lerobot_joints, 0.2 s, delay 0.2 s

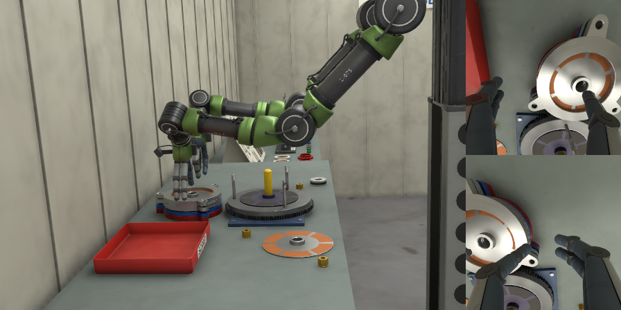R joints -2 36 65 42 -97 99, 679 -124 101, 0 4 -100, -1 -100 -4, 36, tips 0 -28 146, 12 26 147, -12 26 147. L joints -6 37 64 42 -94 101, 680 82 102, 0 -4 -100, 0 -100 4, 126, tips 0 73 147, 12 -72 148, -12 -71 148. Torso joints 673. Base. Camera 301 1611 519, 15 -97 -20, -99 -14 -6
{"right_j1.pos": -1.8, "right_j2.pos": 35.9, "right_j3.pos": 65.4, "right_j4.pos": 42.4, "right_j5.pos": -96.7, "right_j6.pos": 98.9, "right_grip.pos": 29, "right_thumb_x.pos": 0.0, "right_thumb_y.pos": -27.5, "right_thumb_z.pos": 145.9, "right_index_x.pos": 11.5, "right_index_y.pos": 25.8, "right_index_z.pos": 146.8, "right_middle_x.pos": -11.5, "right_middle_y.pos": 25.7, "right_middle_z.pos": 146.9, "left_j1.pos": -5.8, "left_j2.pos": 36.8, "left_j3.pos": 64.0, "left_j4.pos": 41.8, "left_j5.pos": -94.0, "left_j6.pos": 101.2, "left_grip.pos": 100, "left_thumb_x.pos": 0.0, "left_thumb_y.pos": 72.5, "left_thumb_z.pos": 146.7, "left_index_x.pos": 11.5, "left_index_y.pos": -71.5, "left_index_z.pos": 147.6, "left_middle_x.pos": -11.5, "left_middle_y.pos": -71.4, "left_middle_z.pos": 147.8, "t1.pos": 673.0, "forward.pos": 0.0, "left.pos": 0.0, "turn_left.pos": 0.0}

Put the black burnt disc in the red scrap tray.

{"right_j1.pos": 0.3, "right_j2.pos": 36.3, "right_j3.pos": 66.4, "right_j4.pos": 42.8, "right_j5.pos": -99.5, "right_j6.pos": 98.0, "right_grip.pos": 29, "right_thumb_x.pos": 0.0, "right_thumb_y.pos": -27.8, "right_thumb_z.pos": 145.8, "right_index_x.pos": 11.5, "right_index_y.pos": 26.8, "right_index_z.pos": 146.7, "right_middle_x.pos": -11.5, "right_middle_y.pos": 26.6, "right_middle_z.pos": 146.9, "left_j1.pos": -6.0, "left_j2.pos": 36.5, "left_j3.pos": 68.2, "left_j4.pos": 42.0, "left_j5.pos": -96.5, "left_j6.pos": 104.4, "left_grip.pos": 88, "left_thumb_x.pos": 0.0, "left_thumb_y.pos": 62.9, "left_thumb_z.pos": 145.7, "left_index_x.pos": 11.5, "left_index_y.pos": -62.2, "left_index_z.pos": 147.0, "left_middle_x.pos": -11.5, "left_middle_y.pos": -61.8, "left_middle_z.pos": 147.2, "t1.pos": 673.0, "forward.pos": 0.1, "left.pos": 0.0, "turn_left.pos": 0.0}
